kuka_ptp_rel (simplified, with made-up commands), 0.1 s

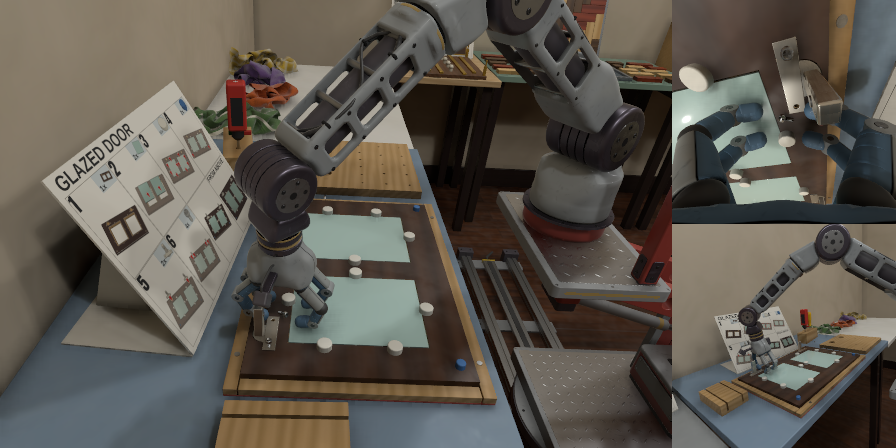R joints -32 49 81 -9 58 48, 848 311 844, -3 -17 -99, 98 -19 0, 40, tips 18 -28 130, 18 28 131, -18 28 131, -18 -28 131. Torso joints 367. Base. Camera 800 875 1356, -3 -85 -53, -100 0 5

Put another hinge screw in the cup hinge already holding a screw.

PTP_REL {A1 0.19, A2 -0.07, A3 -0.80, A4 0.15, A5 1.38, A6 0.08}
GRIP(37.8)
SET_thumb({thumb_x 0.0, thumb_y 1.9, thumb_z 0.0})
SET_index({index_x 0.0, index_y -1.4, index_z -0.2})
SET_middle({middle_x 0.0, middle_y -1.7, middle_z 0.1})
SET_ring({ring_x 0.0, ring_y 1.7, ring_z 0.1})
